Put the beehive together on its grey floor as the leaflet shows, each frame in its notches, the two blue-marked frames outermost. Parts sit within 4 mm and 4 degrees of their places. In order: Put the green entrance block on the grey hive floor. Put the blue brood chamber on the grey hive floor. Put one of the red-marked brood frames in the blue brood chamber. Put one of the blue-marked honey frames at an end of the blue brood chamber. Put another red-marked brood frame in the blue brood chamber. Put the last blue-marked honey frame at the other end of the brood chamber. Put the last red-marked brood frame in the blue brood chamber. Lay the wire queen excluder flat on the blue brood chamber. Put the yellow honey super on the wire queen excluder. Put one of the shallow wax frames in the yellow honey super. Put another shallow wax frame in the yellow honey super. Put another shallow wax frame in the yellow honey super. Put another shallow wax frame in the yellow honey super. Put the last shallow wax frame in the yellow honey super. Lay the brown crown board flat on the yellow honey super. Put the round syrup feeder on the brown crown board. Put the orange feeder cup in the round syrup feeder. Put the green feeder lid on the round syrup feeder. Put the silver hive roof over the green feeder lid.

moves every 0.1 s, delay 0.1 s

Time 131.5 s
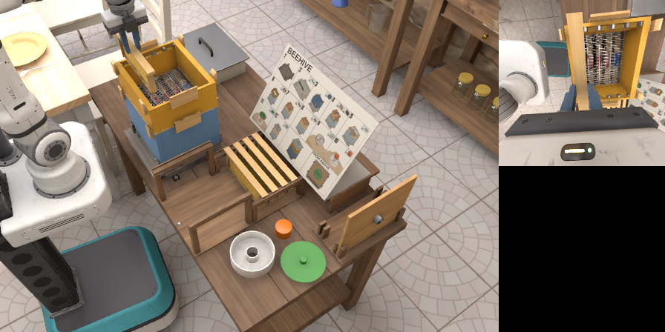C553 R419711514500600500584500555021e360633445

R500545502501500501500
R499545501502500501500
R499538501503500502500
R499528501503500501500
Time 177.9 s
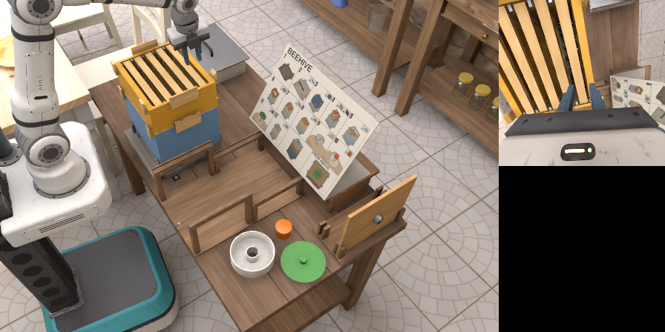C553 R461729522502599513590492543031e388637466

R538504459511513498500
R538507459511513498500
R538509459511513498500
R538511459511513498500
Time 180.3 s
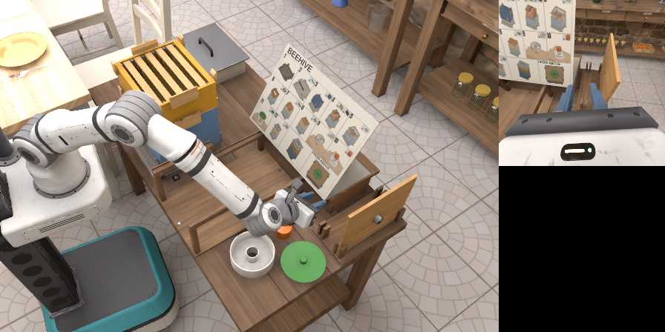C553 R550764418568548556567492426031e442680415

R526513468509510498500
R516508479505507498500
R508503491502504499500
hold
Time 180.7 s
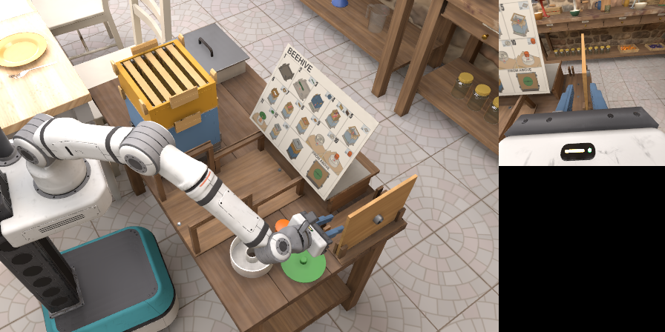C553 R560770404577539551556500417031e446694408

hold
hold
hold
R500500500
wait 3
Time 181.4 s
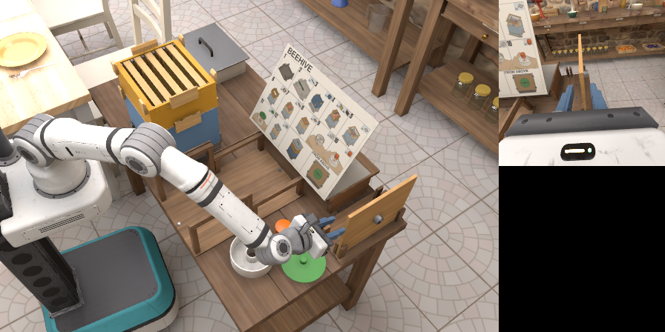C553 R561770404578538550554500416031e446695408

R505502504501500500500
R511505507
R518509512
R521510514
R521511515500500499500
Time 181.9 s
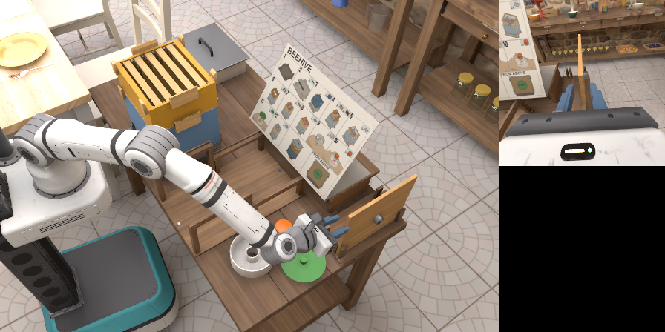C553 R565772406577538551555501416031e449699409

R521510514
R520509513
R519508513
R516507511
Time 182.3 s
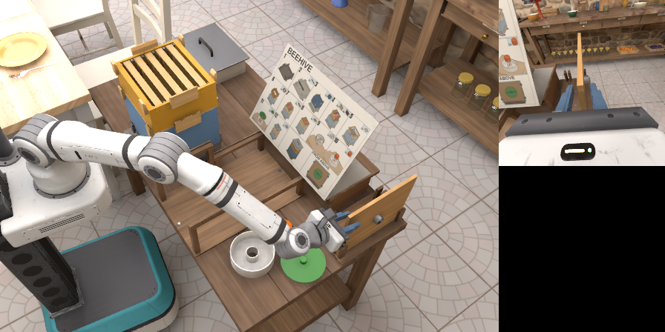C553 R574776412578537551555500416031e453708412

R513506508
R507503504
hold
hold
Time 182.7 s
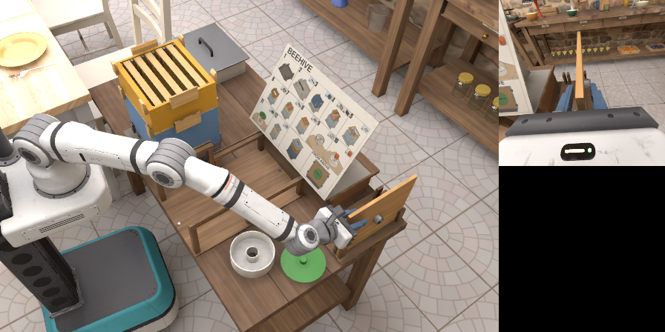C553 R580779415578538551555500416031e456715415

R500500500500500500469
hold
hold
hold
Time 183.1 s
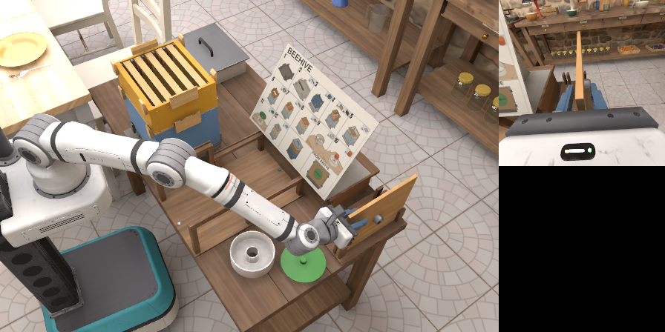C553 R580779416578537551555500416031e456715415

hold
hold
hold
hold
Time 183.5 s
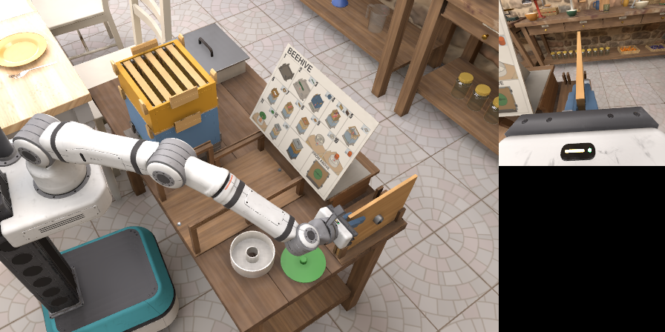C553 R580779416578537551555500416010e456715415

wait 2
R500492500
R500483500
R500466500
R499455500
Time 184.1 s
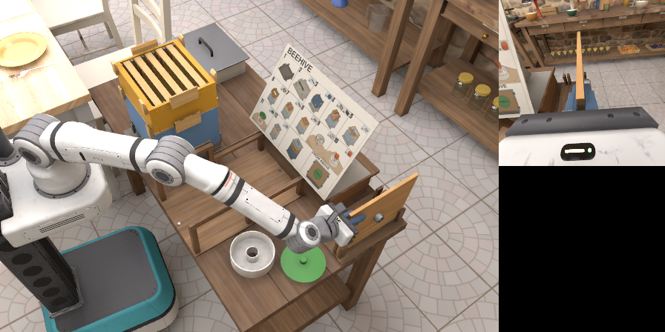C553 R580775416577538551555500416010e456713415

R496456498500500498500
R492464495500499496500
R481468490499497492500
R469468484496495488500
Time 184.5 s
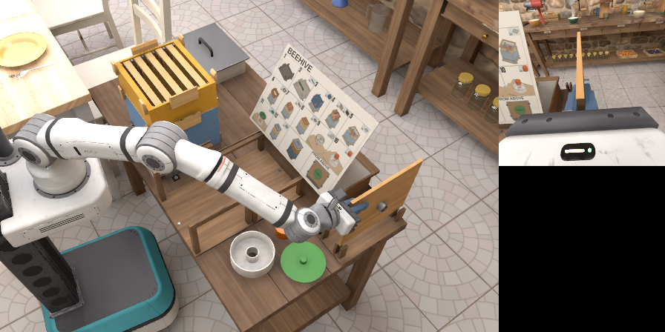C553 R578759414578536551555498417010e452701415

R458467483495494486500
R454468485495493485500
R452470489495492484500
R450471493495492484500
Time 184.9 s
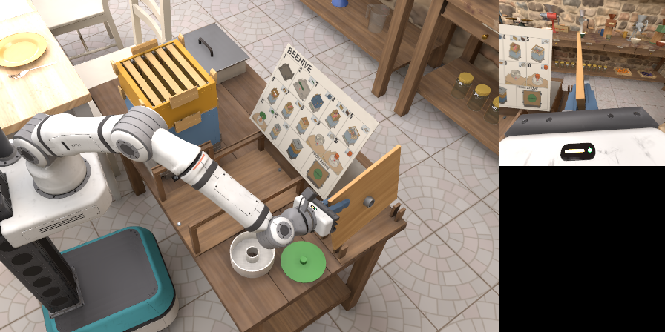C553 R561746408579525555560480423010e443685411

R448473499495491484500
R447474504495490484500
R447477509495490484500
R447479513495489484500
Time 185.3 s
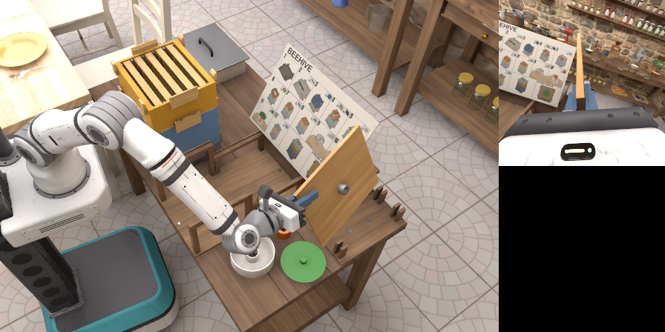C553 R539735408576513564563461433010e432672409

R447481518495489484500
R447483523495488484500
R448485527496488484500
R449487531496487484500
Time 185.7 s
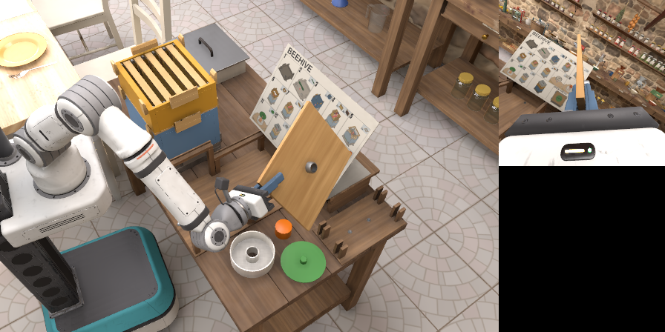C553 R518728416567503574561442446010e423662410

R451490533496488484500
R452492536495488485500
R454493538496487485500
R455494540496487485500
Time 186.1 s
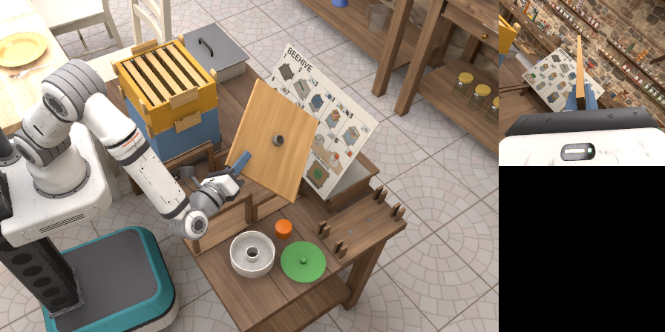C553 R498724431554496584555426461010e416655414

R456496541496487485500
R456496543496487485500
R457497543496487485500
R458498543496487486500
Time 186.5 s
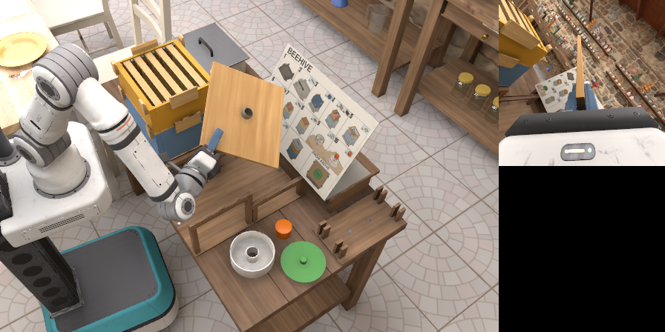C553 R480722448537493593544414476010e412650420

R458499543496487486500
R458500544496487486500
R458500544496487486500
R458500544496487486500
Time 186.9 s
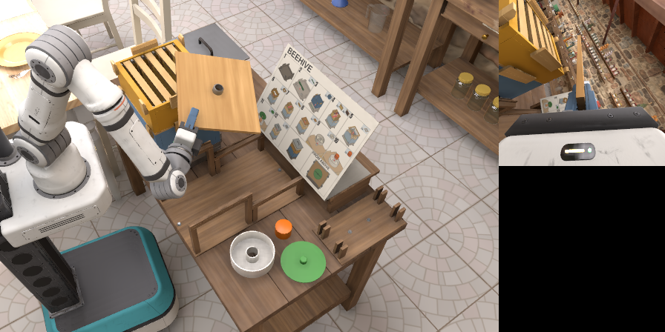C553 R464722466518495598530405489010e409646427

R458500543497486487500
R458501543497486487500
R459501542496486487500
R459501541496487487500
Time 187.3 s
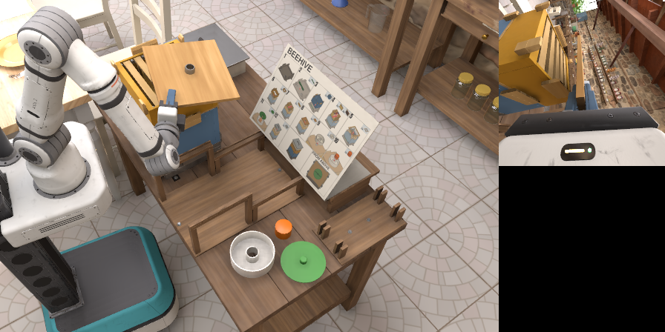C553 R447722484499500600513401500010e404642437

R462500537496488488500
R468500531497490490500
R480500519499493494500
R490500509500496497500
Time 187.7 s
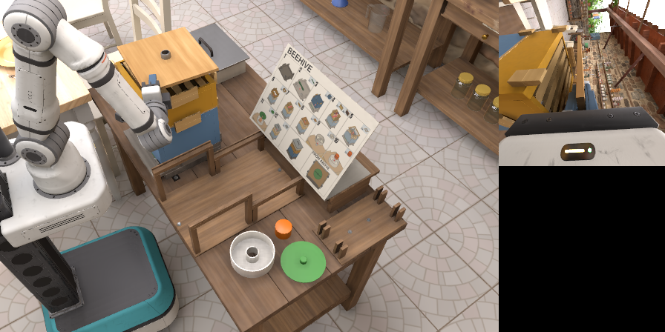C553 R433722499484508598497400507010e395638445

hold
hold
R499499500502500500500
R500499500
